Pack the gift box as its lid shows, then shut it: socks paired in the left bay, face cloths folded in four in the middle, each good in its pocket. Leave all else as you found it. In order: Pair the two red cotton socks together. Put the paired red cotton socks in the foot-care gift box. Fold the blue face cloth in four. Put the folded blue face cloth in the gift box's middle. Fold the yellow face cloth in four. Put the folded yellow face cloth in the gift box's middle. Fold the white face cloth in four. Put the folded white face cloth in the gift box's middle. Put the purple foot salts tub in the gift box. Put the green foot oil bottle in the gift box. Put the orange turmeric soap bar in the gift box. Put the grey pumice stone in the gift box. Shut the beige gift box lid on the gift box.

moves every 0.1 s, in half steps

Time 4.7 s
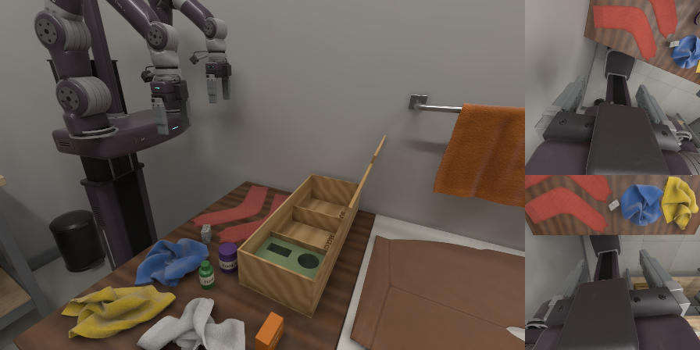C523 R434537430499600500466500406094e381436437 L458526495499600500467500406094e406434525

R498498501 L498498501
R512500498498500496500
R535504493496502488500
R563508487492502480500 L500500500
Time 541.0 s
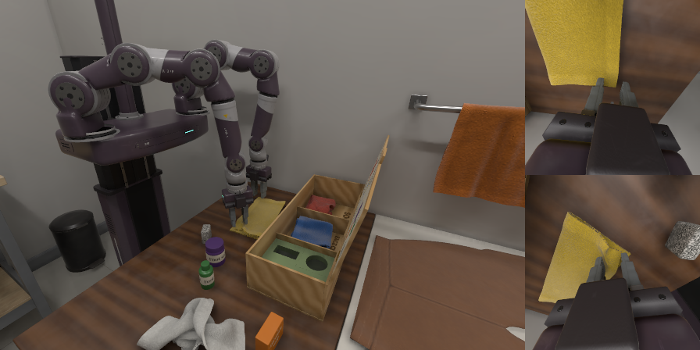C523 R476620432501600500406501466032e458495429 L493621483500600500413500550032e499493481

R496470500501502502500 L497472499500494500505
R495462498 L497466499500492500500
R494462497498502501500 L497466499500490500500
R494462497498504501500 L499466498500488500500
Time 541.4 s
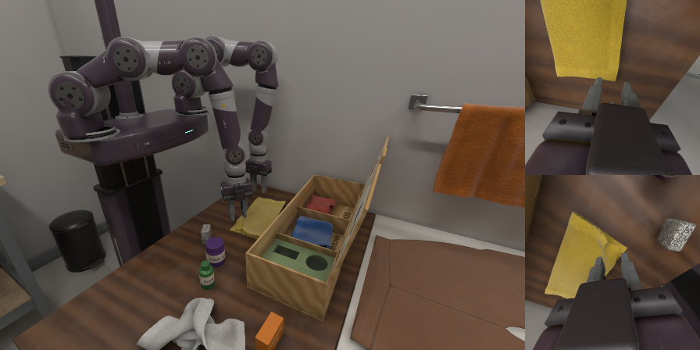C523 R475612432500600500406500467032e456489429 L492614483500600500410500544037e497487481

R493460495 L499472498500488500504
R493458490500506500500 L499478498502486499500
R493456486500508500500 L498484496502484499503
R486454478500512500500 L499488494499480498500
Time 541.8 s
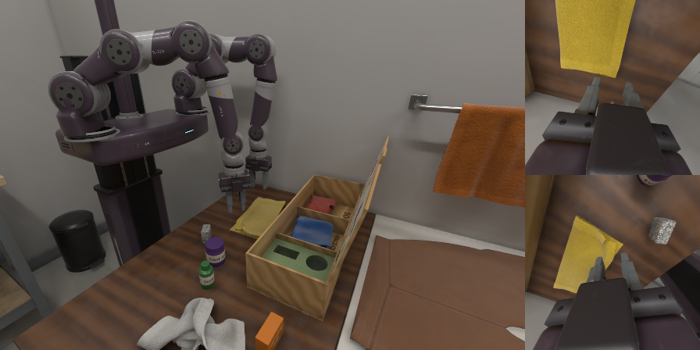C523 R474603430500600500404500472032e454481427 L493610482500600501406500534044e495482481

R481454467501516502500 L502490490499478498503
R476454458501518502500 L503490485499474498500
R473456453500520500500 L504490482499472498500
R472464451500522500500 L505492479497470499500
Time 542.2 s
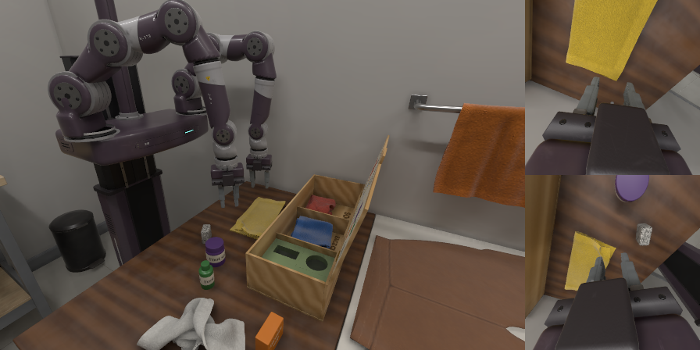C523 R470594421500600500401500485032e450471421 L494608479502600500401501515047e494481479

R470470448498522501500 L506492477496468497505
R469478442498522501500 L507492474498466496500
R471480436498522501500 L506492472498466496503
R471484427500522500500 L507494471497464499500
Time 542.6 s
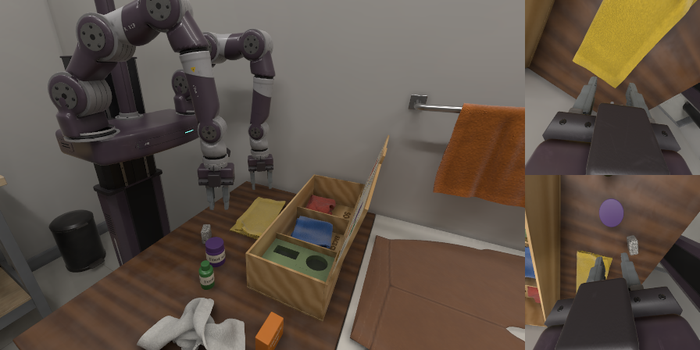C523 R464590409500600500400500502032e446466412 L496607474504600499401504491055e492480475

R473486422500522500500 L507494471497464499500
R472486416498522501500 L507494471496464497500
R472488413498522501500 L507496471496466497503
R472490413498522501500 L507496474496466500500
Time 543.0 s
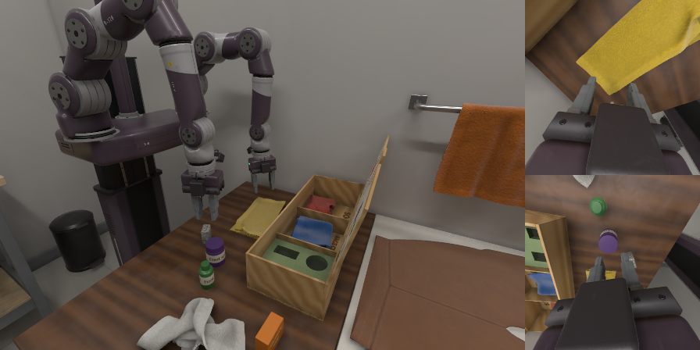C523 R458587391500600500402500518032e441463399 L498606468505600498406504465058e491479471

R474492412498522501500 L505498475496466502500
R475492414498520501500 L506498477498468501500
R477494417498520501500 L504502478498470501503
R477496422498520501500 L504504478497470499500
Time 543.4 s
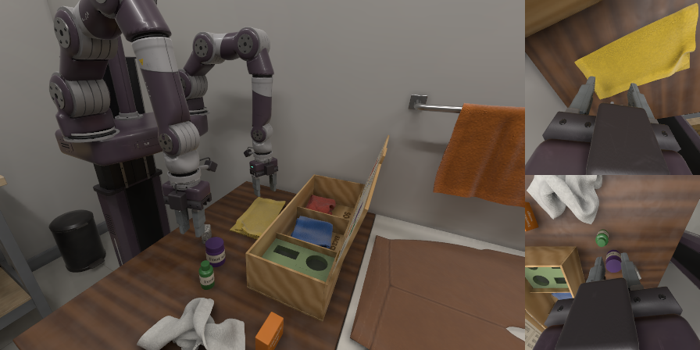C523 R454586374499600501405499533032e435463386 L499607463505600498417503444061e490479468

R480498427497520499500 L503506480497472499500
R481500429497520499500 L503508480498472501500
R483500432498520501500e490508476 L503510480496472502500e505512484
R484500434500518500500e481514460 L503510480496472502500
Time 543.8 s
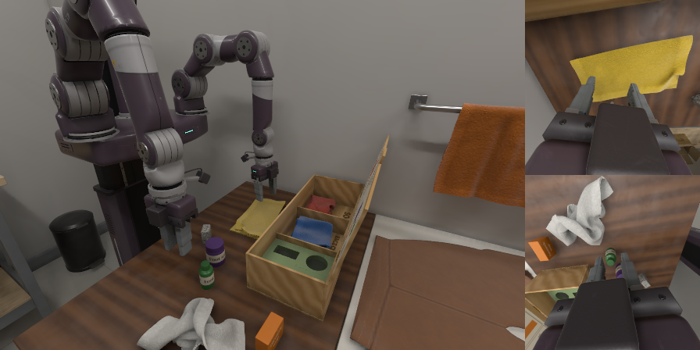C523 R450586359499600500411499546032e431464377 L500609458505600498431502428061e489482464

R484500436500516500500e481514460 L503512480498474501503
R485502438498516501500e485514463 L503512480498474501500
R487502441498516501500e486514469 L504514482497476499500
R487502446497516499500e486516469 L502514483498476501500
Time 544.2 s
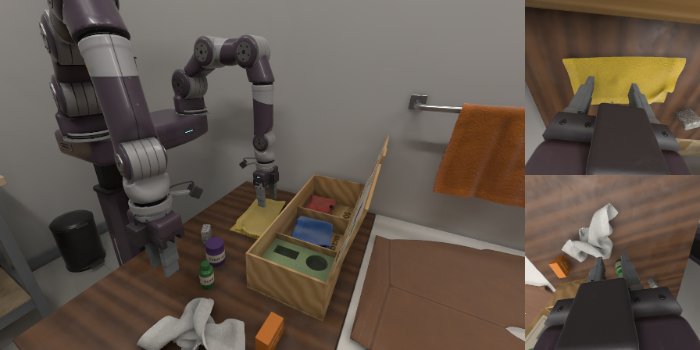C523 R447587346499600501417499556032e427467369 L501612454505600498445501416064e489485461

R488502447497516499500 L502514483498478501500
R488504452500514500500 L502512483498478501500
R491506457500512500500 L502514486497480499500
R495502473 L503508492
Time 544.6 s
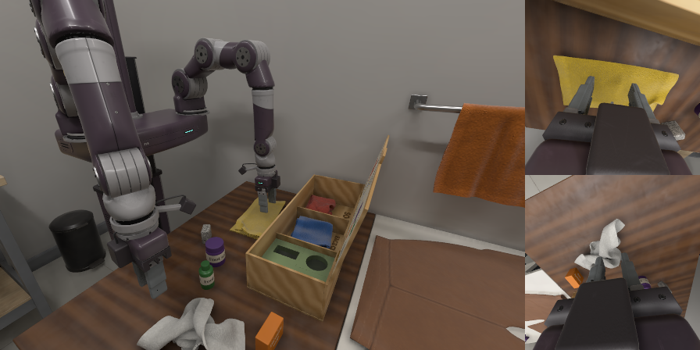C523 R446588336500600501423499564032e424470364 L502615451505600497459500409064e489488459

R495500491498504501500 L501502497500496500500
hold
L499498503
hold
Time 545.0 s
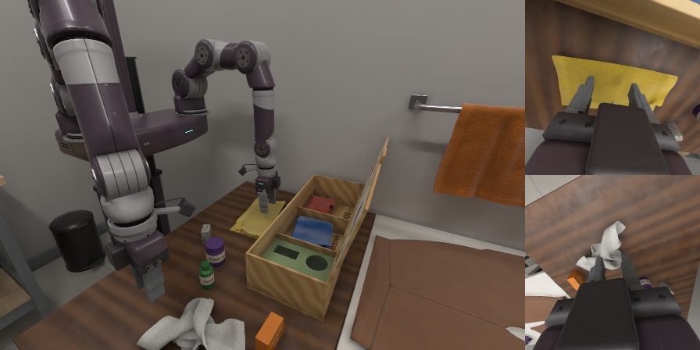C523 R445588336499600500424499565032e424471363 L502615450504600497459499409064e490489458

hold
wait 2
R500496504 L498498505
L498500505
R500498504
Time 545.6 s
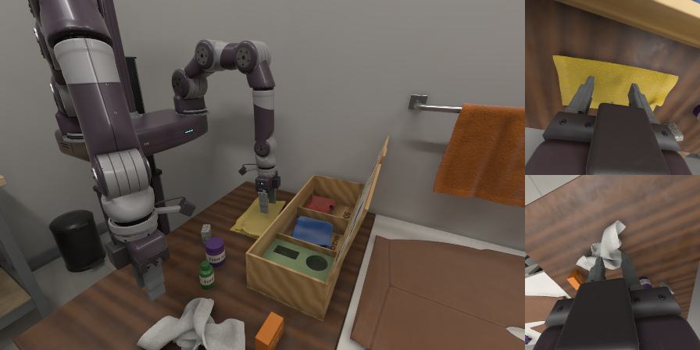C523 R445588336499600500424499565032e424471363 L502615451505600498459500409064e490489458

hold
R499498503 L499498503
hold
L499504503
Re502500499 L500512500e494516505
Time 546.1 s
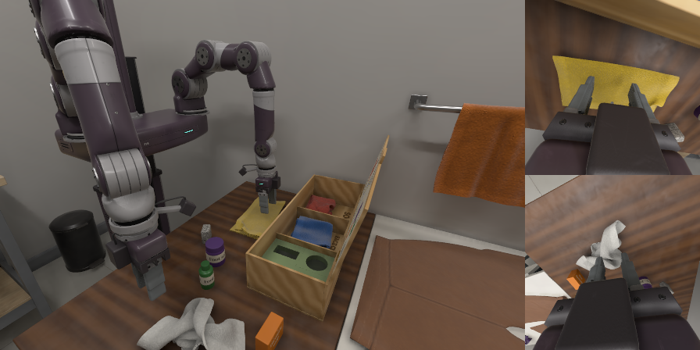C523 R446588336499600500424499565032e424471364 L502616451504600498459500409064e490489458

Re501500497 L502520499498500501500e494524505
L502522499499498503500
L502524499
L502522499
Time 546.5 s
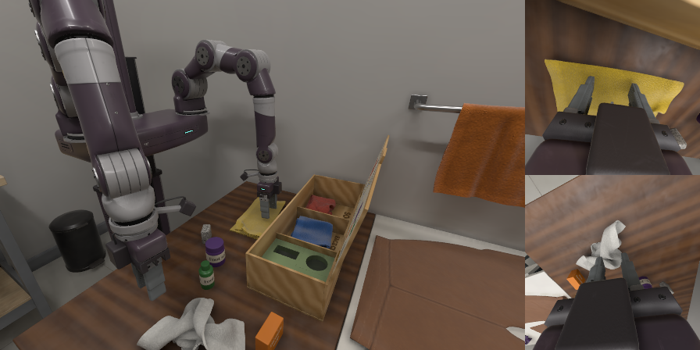C523 R446588336499600500424499565032e424470363 L503621450503600497460499408064e490494459

L501518502
L501506502500500500500
hold
hold
hold
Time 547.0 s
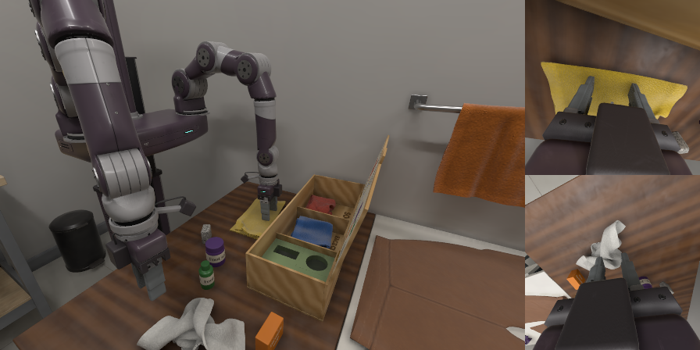C523 R446588336499600500424499565032e424470363 L503623450503600498460499408064e490497459

L498500501
L498504501
L499506503
L501506502
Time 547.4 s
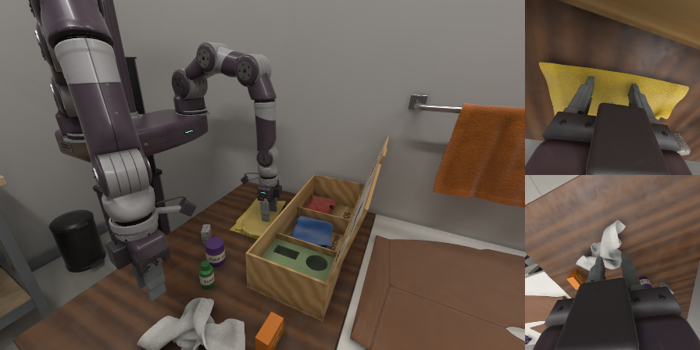C523 R446588336499600500424499565032e424470363 L503624450503600498460499408064e490497458

L498506501
L498508501
hold
L499498503
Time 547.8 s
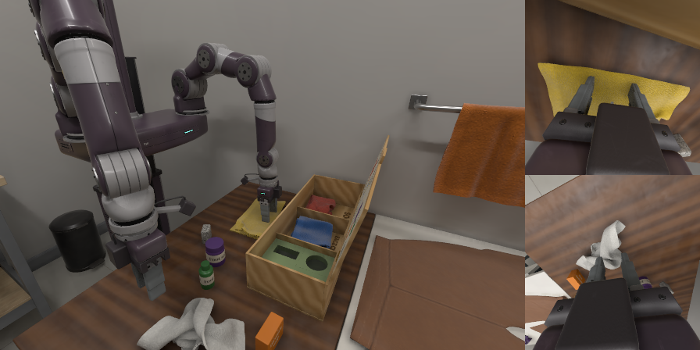C523 R445588336499600500424499565032e424470363 L503624450503600498460499408064e490498458

hold
hold
L498500501
hold
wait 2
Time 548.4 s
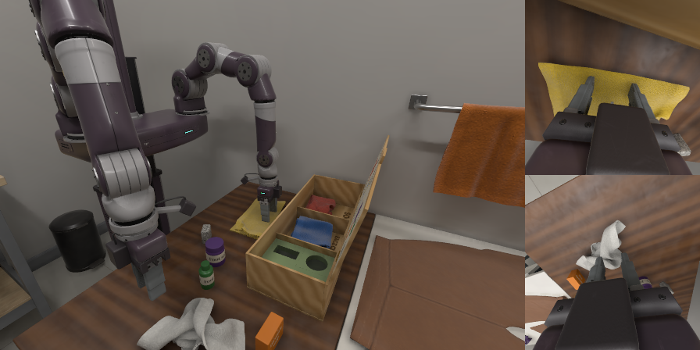C523 R446588336499600500424499565032e424470363 L503624450503600498460499408064e490498458

L499502503
L499504503
hold
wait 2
L498502501500500500490
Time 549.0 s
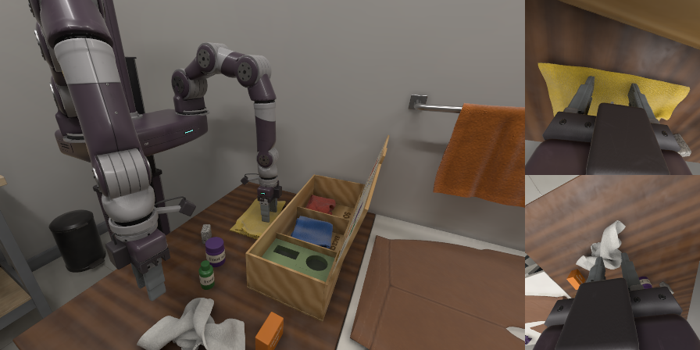C523 R445588336499600500424499565032e424470363 L503624450503600498460499408064e490498458

L498504501
hold
hold
L499504503500500500490
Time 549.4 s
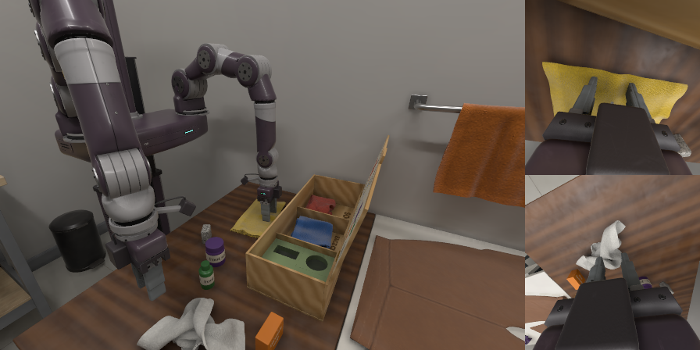C523 R445588336499600500424499565032e424470363 L503625450503600498460499408046e491498458

L499504503500500500490
hold
hold
L499504503500500500490
L498504501500500500490
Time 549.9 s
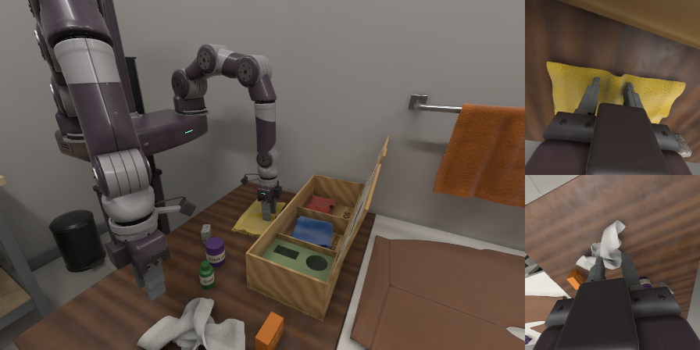C523 R445588336499600500424499565032e424470363 L503625450503600498460499408045e491498458

L498504501500500500490
hold
hold
hold
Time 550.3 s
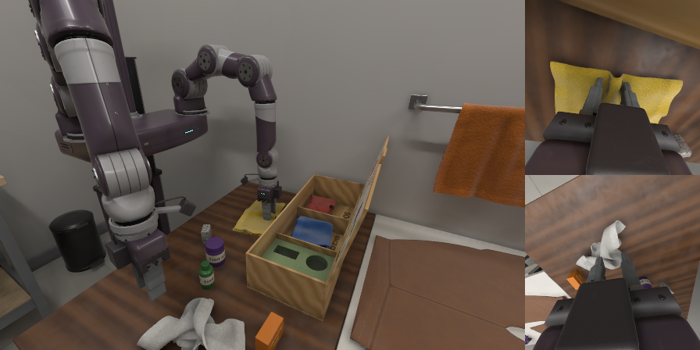C523 R445588336499600500424499565032e424470363 L503625450503600498460499408036e491498457

L499504503500500500490
L499504503500500500490
hold
hold
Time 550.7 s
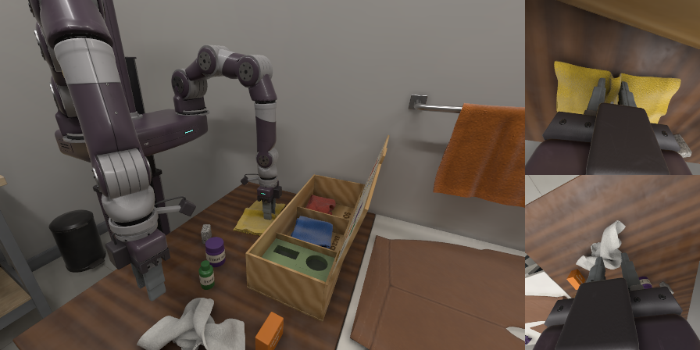C523 R445588336499600500424499565032e424470363 L503625450503600498460499408027e491498457

L499504503500500500490
L499504503500500500490
L499504503500500500490
hold
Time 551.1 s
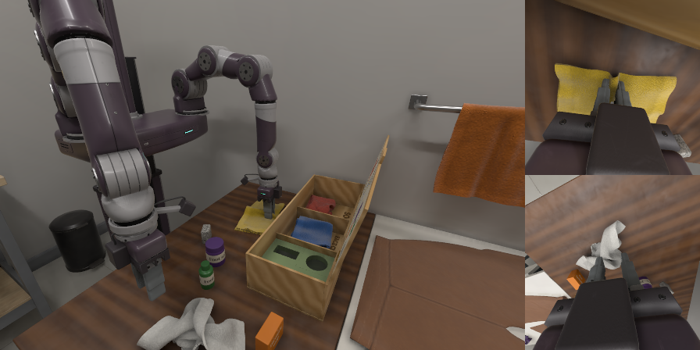C523 R445588336499600500424499565032e424470363 L503625450503600498460500408013e492498457

L497504504500500500493
L497504504500500500493
L497504504500500500493
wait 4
L498498505
L497492506499498503500
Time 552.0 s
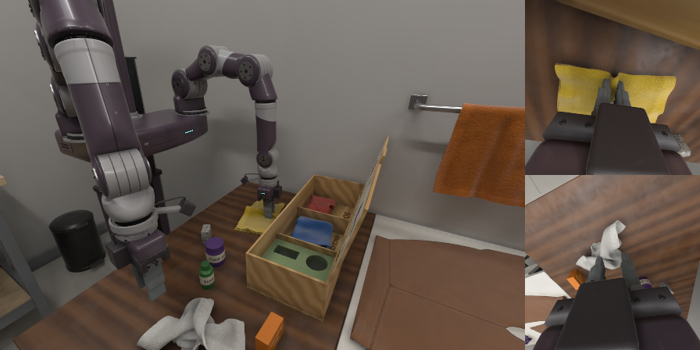C523 R446588336499600500424499565032e424470363 L503624450503600498460500408013e492498457

L497480506
L497468506
L498454505501500502500
Re500502500 L500442504e508444498
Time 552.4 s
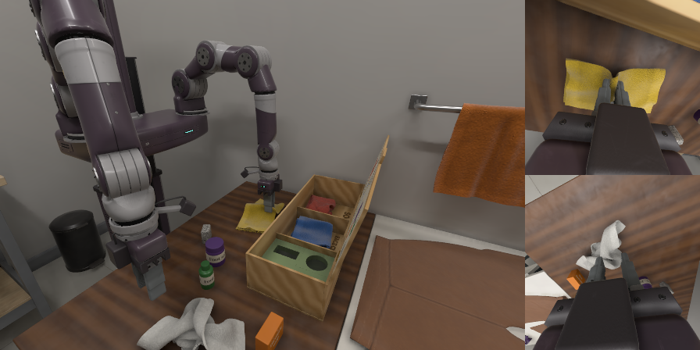C523 R446588336499600500424499565032e424470363 L503616450502600498461499408012e490492459

L502430504
L500426504501502502500
L500426504
L503426505
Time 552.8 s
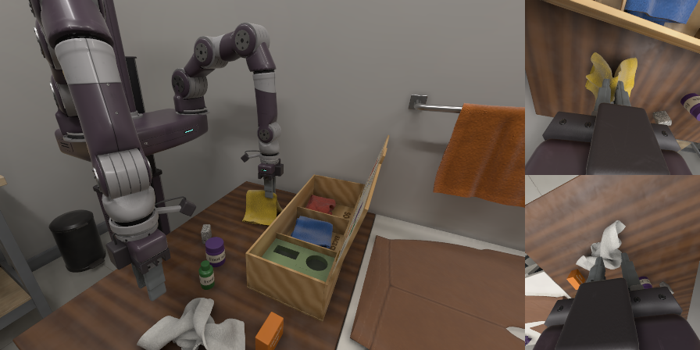C523 R446588336499600500424499565032e424470363 L504601451501600498460499408012e489478460

L505430504
L507436505
L510440506500502500500
L514440504499504498500
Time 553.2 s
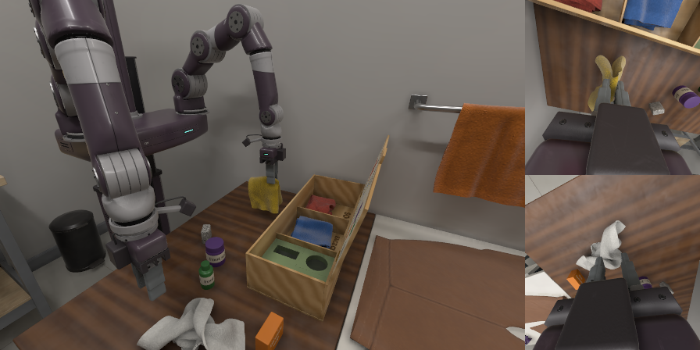C523 R446588336499600500424499565032e424470363 L505590451502600498459499409012e484466465

L518440504
L521444505499504498500
L522446504500504496500
L524448503500504496500
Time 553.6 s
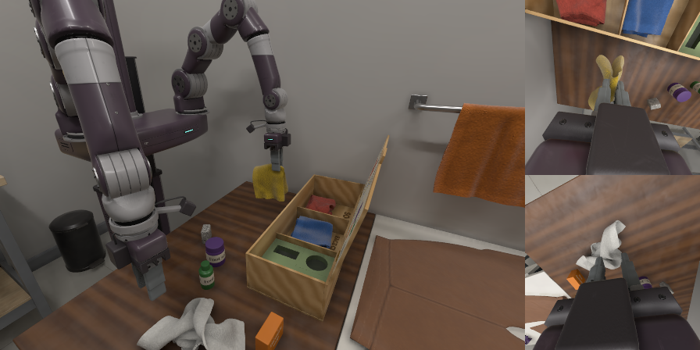C523 R446588336499600500424499565032e424470363 L510576452504600497457500410012e480457469

L523452506498504496500
L525454505498504496500
L525456505498504496500
L522462504498504496500
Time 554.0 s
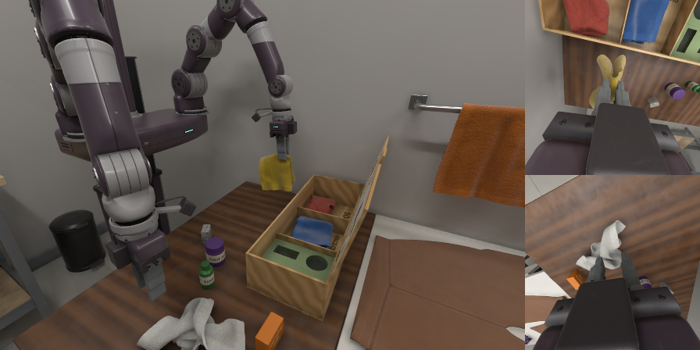C523 R446588336499600500424499565032e424470363 L516567453506600496454499411012e477452473

L513476502
hold
hold
L499500503
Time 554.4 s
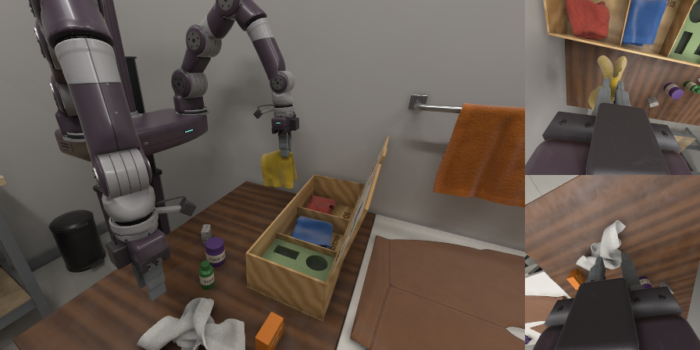C523 R446588336499600500424499565032e424470363 L517565453507600496453499412012e476451474

hold
hold
hold
hold
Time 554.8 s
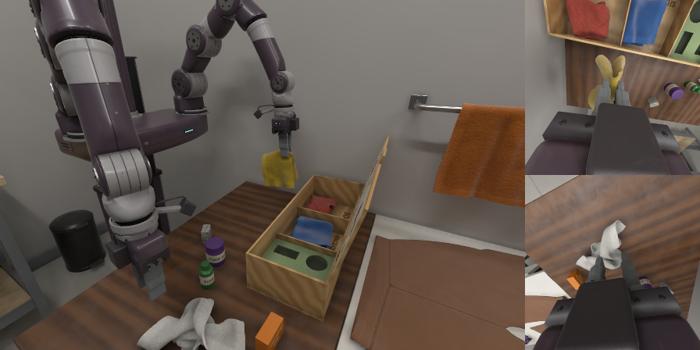C523 R446588336499600500424499565032e424470363 L517565453507600496453499412012e477451474

hold
hold
hold
hold
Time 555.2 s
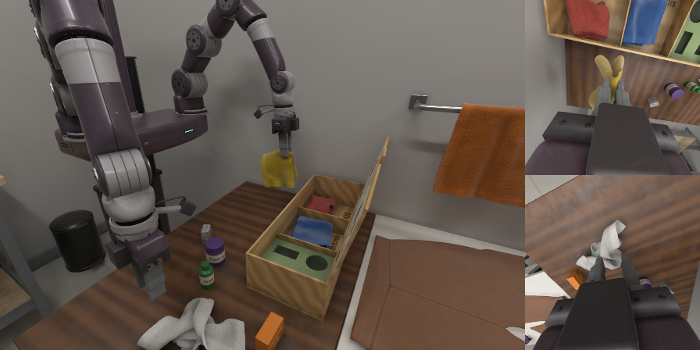C523 R446588336499600500424499565032e424470363 L517565453507600496453499412012e477451474

hold
hold
hold
hold
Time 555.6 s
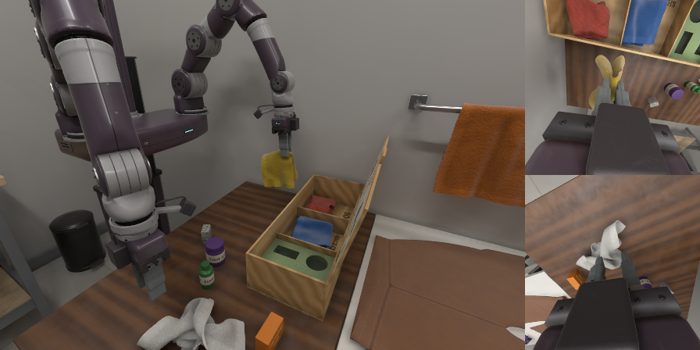C523 R446588336499600500424499565032e424470363 L517565453507600496453499412012e477451474

hold
hold
hold
hold
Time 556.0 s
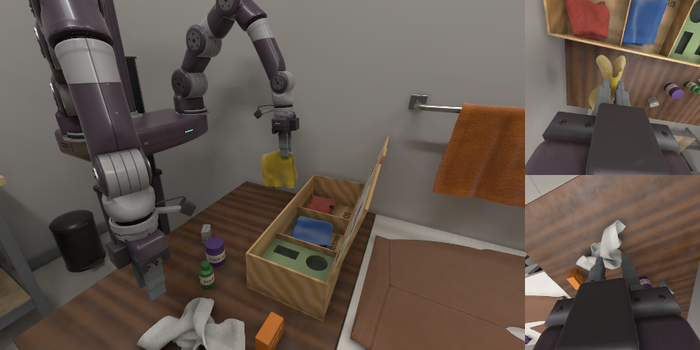C523 R446588336499600500424499565032e424470363 L517565453507600496453499412012e477451474

hold
hold
L516492496501500497500
L534486491500500496500
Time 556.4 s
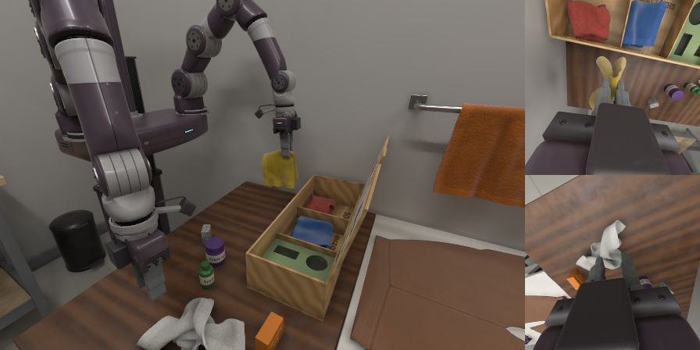C523 R446588336499600500424499565032e424470363 L519564452508600496453500412012e477451474

L556480486499500494500
L569476484498502492500
L575474483498502492500
L573476484496502493500
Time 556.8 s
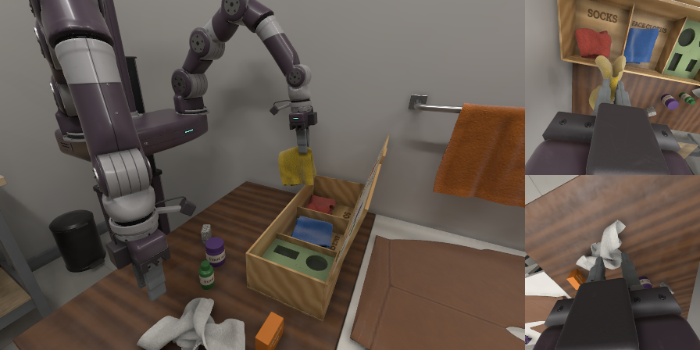C523 R446588336499600500424499565032e424470363 L534560448512599495453501412012e480454474

L574480482496502493500
L573486480497502490500
L574500477495500487500
L573514475493500483500
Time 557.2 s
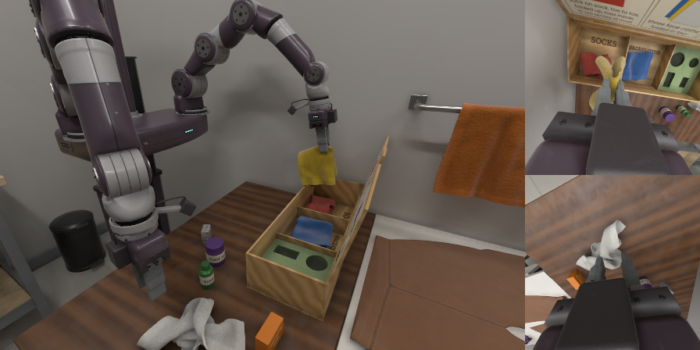C523 R446588336499600500424499565032e424470363 L550559444519598492452502412012e486460472

L567530476492500484500
L559542478493500488500
L539558484498500496500
L519572488502500504500
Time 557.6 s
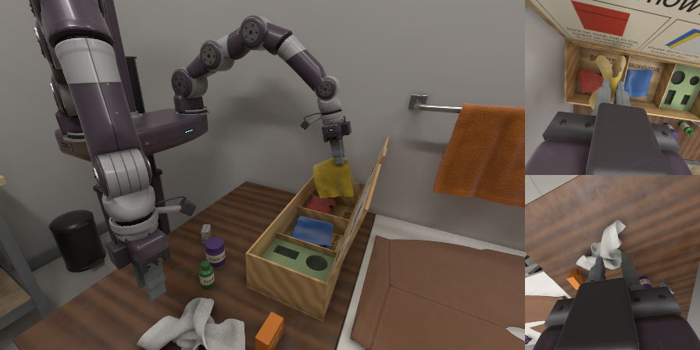C523 R446588336499600500424499565032e424470363 L560569439523597490452502412012e493472470

L500578487504500507500
L488574481503500510500
L481568472503500510500
L475562461502500508500
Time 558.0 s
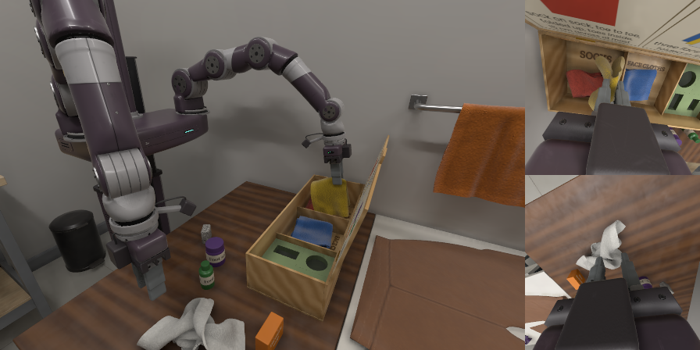C523 R446588336499600500424499565032e424470363 L558585434516598492452501412012e497486465

L471558454501500506500
L468554451501500506500
L467550450501500506500
L466550448500502504500
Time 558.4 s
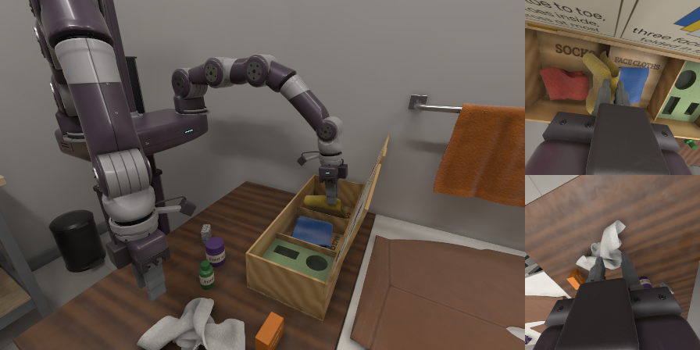C523 R446588336499600500424499565032e424470363 L552596423512599494452500412012e497498458

L466546448500502504500
L467544450500500504500
L471534459
L481522472498500501500
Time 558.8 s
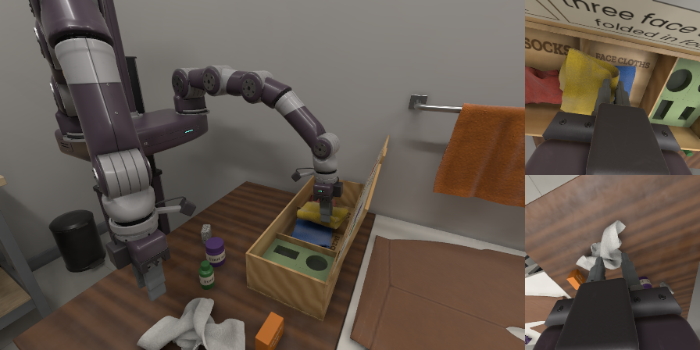C523 R446588336499600500424499565032e424470363 L546605414509599495452500412012e494509452

L489510488
hold
hold
hold
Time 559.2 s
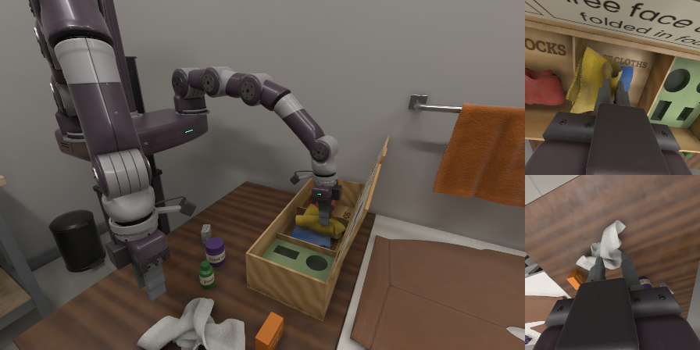C523 R446588336499600500424499565032e424470363 L545606412509599494452499412012e493510451

L499498503
hold
hold
hold
L494500497
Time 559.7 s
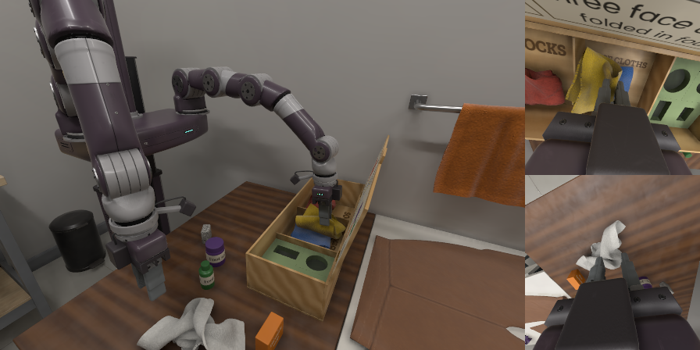C523 R446588336499600500424499565032e424470363 L545606412509599494452499412012e493511451

L490504489499500503500
L486510482
L484512479
L483512477
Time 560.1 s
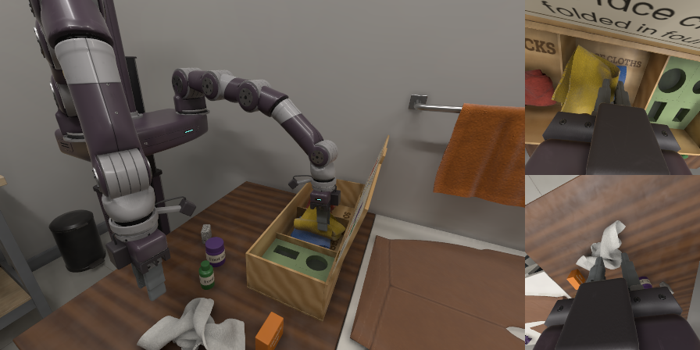C523 R446588336499600500424499565032e424470363 L543609408508600494452498412012e492515449

L482514478497500499500
L482516478
L484514479497500499500
L486510482497502499500
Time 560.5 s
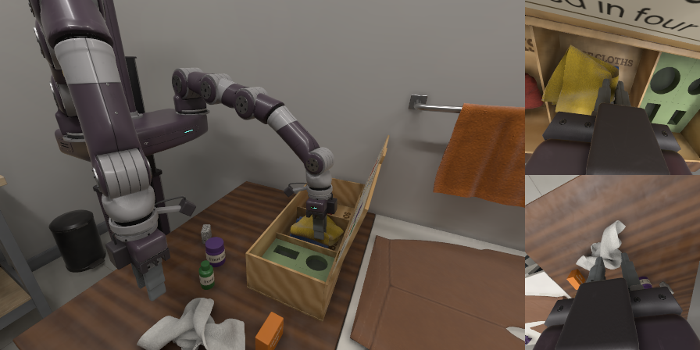C523 R446588336499600500424499565032e424470363 L540612403508599493452498412012e489520447

L490506489
L494502497497500499500
hold
hold
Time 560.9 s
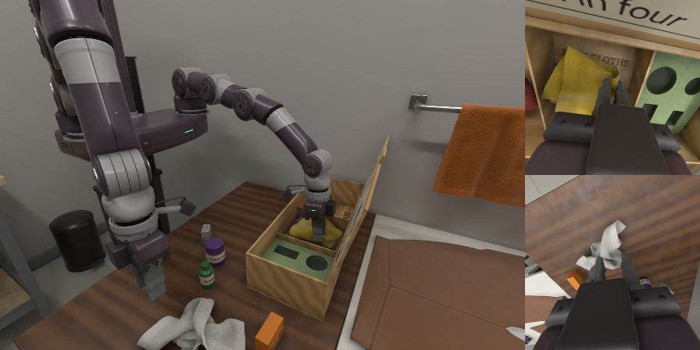C523 R446588336499600500424499565032e424470363 L539613402509599492451497413012e488521446

hold
hold
L499484512500496500500
L500468521500494500500
L500458525499492498500
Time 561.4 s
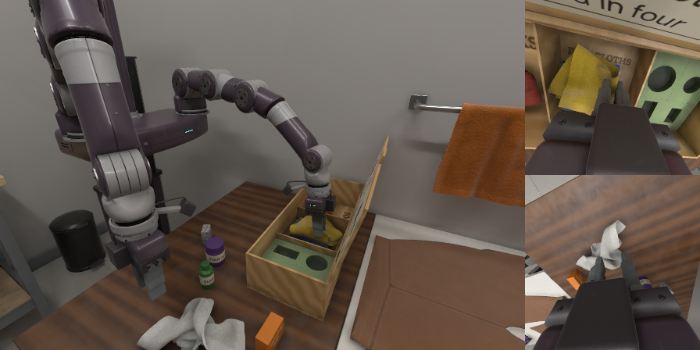C523 R446588336499600500424499565032e424470363 L539609404510599492454497411012e489515446

L497456529499492498500
L499454532500492500500
L502452533500492500500
L502450533500492500500
